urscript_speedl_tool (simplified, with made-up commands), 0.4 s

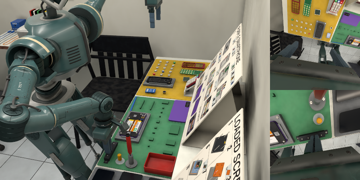R -148 733 812, -1 100 0, -30 0 -96, 3. L 70 439 1369, 0 100 0, -29 0 -96, 110. Base. Camera 759, -3 51 86, 100 7 0

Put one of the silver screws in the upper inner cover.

right: speedl(in_tool([0.001, -0.005, -0.030, 0.00, 0.00, 0.00]), a=5)
right: rq_move(255)
left: speedl(in_tool([0.000, 0.000, 0.000, 0.00, 0.00, 0.00]), a=5)
left: rq_move(0)
set_base([0.000, 0.000, 0.000])
